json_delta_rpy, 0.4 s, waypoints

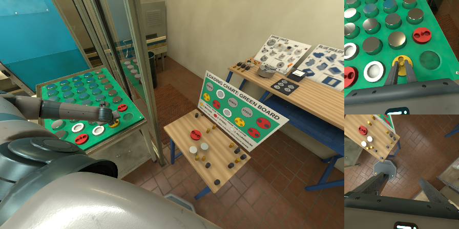R 333 -359 485, 0 0 -100, 0 -100 0, 128. L 416 653 59, 29 47 -83, 85 -53 0, 22. Base. Head 25 50. Camera 123 33 763, 58 27 -77, 42 -91 0

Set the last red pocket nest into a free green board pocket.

{"right": {"position": {"x": 0.0, "y": -0.6, "z": -0.2}, "rotation": {"roll": -0.1, "pitch": 0.1, "yaw": 0.0}}, "left": {"position": {"x": 4.2, "y": -9.1, "z": 40.0}, "rotation": {"roll": -0.4, "pitch": -0.2, "yaw": 0.0}}, "base": {"forward": 0.0, "left": 0.2, "turn_left": 0.1}, "head": {"pan": 0.2, "tilt": 0.1}}
